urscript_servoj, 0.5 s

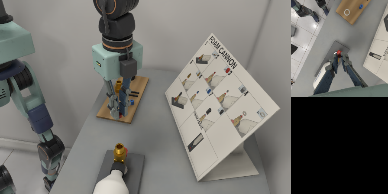R joints -15 41 -1 81 1 58 22, 586 142 201, -1 0 -100, 16 99 0, 13. Torso joints 435. Camera 951 -175 620, -52 59 -61, 73 68 4
servoj([-0.2650, 0.7178, -0.0255, 1.4170, 0.0249, 1.0167, 0.3896])
rq_move(231)
set_torso([0.435])

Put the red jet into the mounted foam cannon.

servoj([-0.1884, 0.8429, -0.0296, 1.2600, 0.0274, 1.0420, 0.3124])
rq_move(236)
